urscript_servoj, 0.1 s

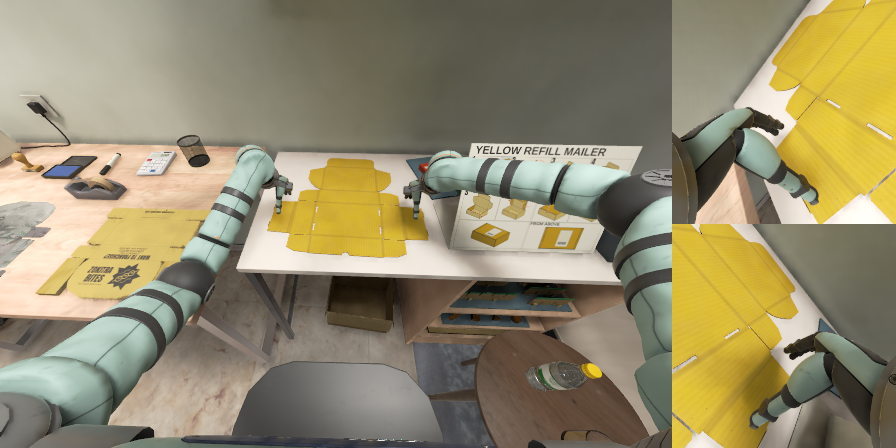R joints 81 52 -92 79 82 -54 71, 602 -222 72, -12 0 -99, 99 2 -12, 81, tips 13 -10 103, 18 89 104, 3 90 105. L joints 48 17 -11 72 50 -99 43, 612 181 73, -13 2 -99, -98 12 13, 81, tips 13 10 103, 18 -89 104, 3 -90 105. Torso joints 309. Base. Head 1 47. Camera 106 1 573, 64 2 -77, 2 -100 0
servoj([1.4124, 0.9141, -1.6056, 1.3779, 1.4293, -0.9489, 1.2307]) # right
rq_move(0) # right
set_thumb([0.013, -0.010, 0.103]) # right
set_index([0.018, 0.089, 0.104]) # right
set_middle([0.003, 0.090, 0.105]) # right
servoj([0.8349, 0.2920, -0.1879, 1.2648, 0.8718, -1.7334, 0.7479]) # left
rq_move(0) # left
set_thumb([0.013, 0.010, 0.103]) # left
set_index([0.018, -0.089, 0.104]) # left
set_middle([0.003, -0.090, 0.105]) # left
set_torso([0.309])
set_base([0.000, 0.000, 0.0000])
set_head([0.0244, 0.8131])

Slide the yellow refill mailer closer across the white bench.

servoj([1.4130, 0.9158, -1.6057, 1.3825, 1.4251, -0.9491, 1.2354]) # right
servoj([0.8581, 0.2921, -0.1960, 1.2138, 0.8533, -1.6777, 0.7173]) # left
set_base([0.000, 0.000, 0.0004])
